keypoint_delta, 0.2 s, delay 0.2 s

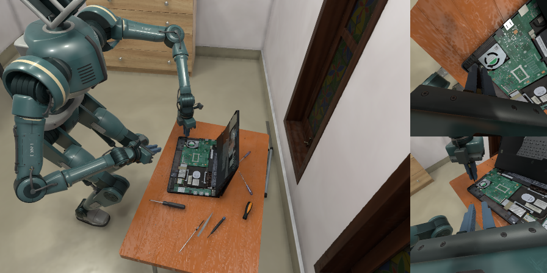R -168 938 841, 57 47 67, 76 0 -65, 14. L -44 1001 1007, 0 100 1, 48 1 -88, 9. Base. Camera 1069, 4 71 70, 100 -5 0

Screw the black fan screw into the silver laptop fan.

R500500500 L500501501487500505511500494 B500500500
